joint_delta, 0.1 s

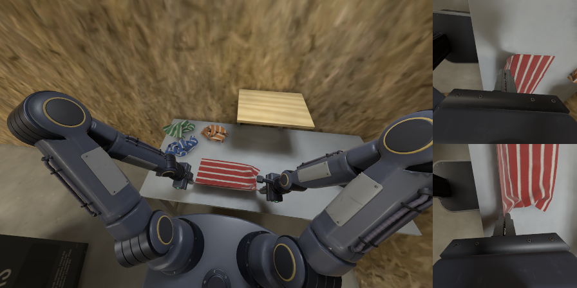R joints -2 28 -10 139 -15 3 96, 323 -175 105, 15 23 -96, 99 0 16, 2. L joints 22 29 15 139 -78 13 -24, 321 179 105, 16 -22 -96, 99 1 16, 2. Torso joints 584. Base. Head 8 52. Camera 46 11 791, 61 9 -79, 14 -99 0

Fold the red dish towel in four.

R501520486525495449495498 L501517484526277492710501 B500500500 E499500
